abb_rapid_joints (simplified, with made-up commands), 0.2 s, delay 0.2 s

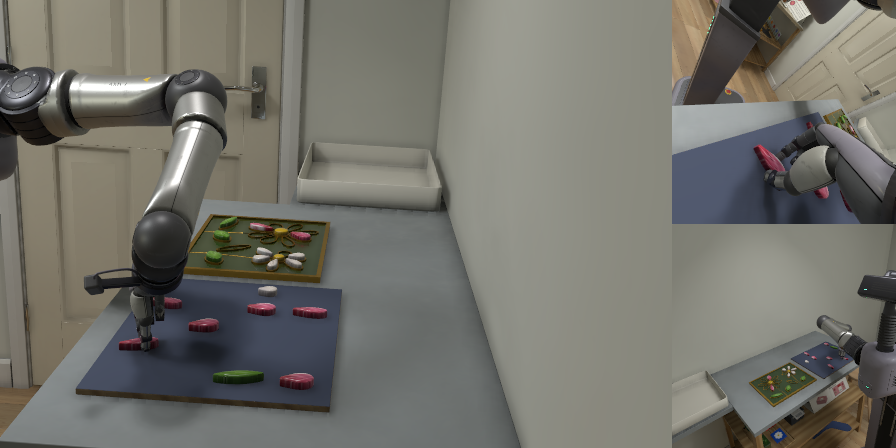R joints 130 74 -101 89 -117 96 -23, -74 -472 24, 0 0 -100, 71 71 0, 8, tips 13 25 105, 13 53 106, 6 36 62, -9 34 56. Torso joints 742. Base. Camera -894 -1115 520, 87 38 -30, 42 -91 5
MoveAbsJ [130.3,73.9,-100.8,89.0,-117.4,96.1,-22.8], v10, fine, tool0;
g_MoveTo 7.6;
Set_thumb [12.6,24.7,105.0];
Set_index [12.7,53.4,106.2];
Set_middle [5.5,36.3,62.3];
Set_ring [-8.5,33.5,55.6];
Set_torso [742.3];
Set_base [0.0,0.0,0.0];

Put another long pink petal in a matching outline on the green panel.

MoveAbsJ [129.8,72.4,-101.7,90.2,-117.6,97.5,-23.3], v40, fine, tool0;
g_MoveTo 0.0;
Set_thumb [13.6,35.8,102.0];
Set_index [14.6,41.2,102.2];
Set_middle [5.5,36.4,58.5];
Set_ring [-8.5,33.5,52.2];
